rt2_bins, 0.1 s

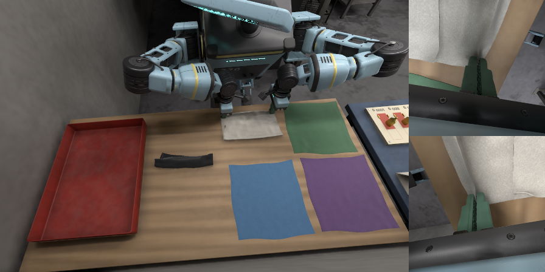R 328 -108 865, -2 0 -100, 100 0 -2, 3. L 326 119 866, -1 -1 -100, -100 -1 1, 3. Base. Camera 863 -209 1597, -51 0 -86, 7 100 -4

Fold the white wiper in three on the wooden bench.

0 130 128 133 129 135 128 245 130 128 133 128 135 128 245 128 128 128
